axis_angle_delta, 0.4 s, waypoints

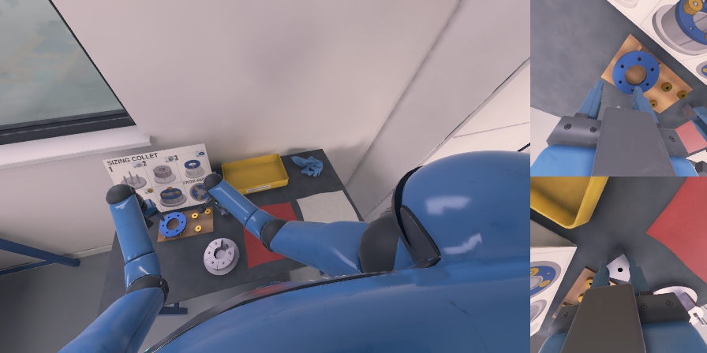R 545 -2 47, 0 0 -100, -81 -59 0, 37. L 563 280 117, 1 0 -100, 24 -97 0, 54. Base. Camera 99 -28 876, 54 -22 -81, -38 -92 0

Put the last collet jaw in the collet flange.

right position: -1.2 0.3 7.5; rotation: 0.02 -0.03 1.00 4.5; gripper: 2.7
left position: 0.0 0.0 0.0
base: 0.0 0.0 0.0
